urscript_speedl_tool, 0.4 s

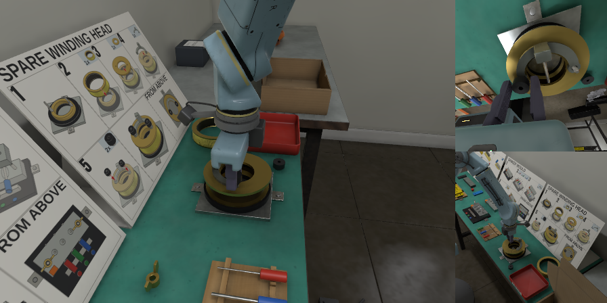R 13 316 412, 0 100 -1, 23 1 97, 31. Camera 1171, 0 56 83, 100 1 0

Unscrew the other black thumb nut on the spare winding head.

speedl(in_tool([-0.006, -0.003, 0.001, -0.01, -0.01, 0.40]), a=5)
rq_move(145)
